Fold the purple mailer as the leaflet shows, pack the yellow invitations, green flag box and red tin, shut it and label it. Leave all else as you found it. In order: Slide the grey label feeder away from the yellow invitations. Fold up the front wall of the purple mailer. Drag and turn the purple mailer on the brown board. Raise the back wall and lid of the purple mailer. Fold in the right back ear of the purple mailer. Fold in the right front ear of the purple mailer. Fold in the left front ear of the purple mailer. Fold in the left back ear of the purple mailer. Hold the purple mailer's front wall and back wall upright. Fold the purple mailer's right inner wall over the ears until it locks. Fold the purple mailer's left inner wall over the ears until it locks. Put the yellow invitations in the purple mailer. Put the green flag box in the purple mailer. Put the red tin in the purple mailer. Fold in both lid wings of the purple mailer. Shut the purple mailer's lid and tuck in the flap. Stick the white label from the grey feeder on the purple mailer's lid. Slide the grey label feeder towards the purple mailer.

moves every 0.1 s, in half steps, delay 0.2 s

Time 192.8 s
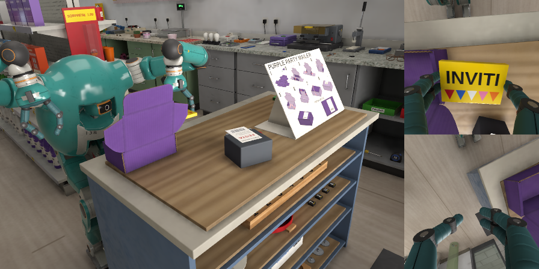C523 R378580461519598494591485538029t500476645i512522646m488522646e296546463 L466592519501600497579501561109t500565646i512439647m488439647e490552585

R500498500 L423498425502492500500
L423500425502494502500
L425504425502494502500
L432504430500494500500e438490428
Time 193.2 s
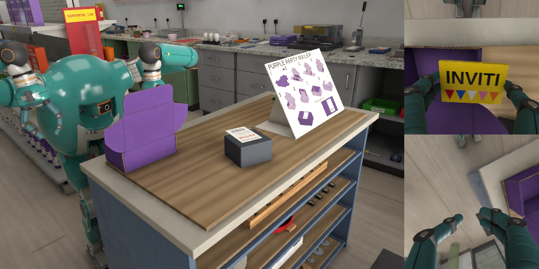C523 R378580461518598494592485537029t500476645i512522646m488522646e296547463 L449592502501600499576500565109t500565646i512439647m488439647e480552565

L456504456500496500500
hold
hold
L502498502
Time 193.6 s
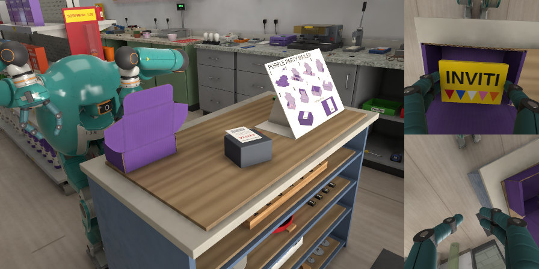C523 R378581461519598494592485537029t500476645i512522646m488522646e297547463 L437593491500600501573499568109t500565646i512439647m488439647e470550555

hold
hold
L502508500
L506516502500502500500
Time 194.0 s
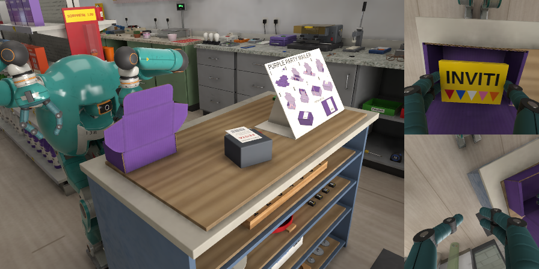C523 R378580461519598494592485537029t500476645i512522646m488522646e297547463 L437593491500600500573500568109t500565646i512439647m488439647e471550556

L506528504
L504538504500502500500
L502552502
L502560500
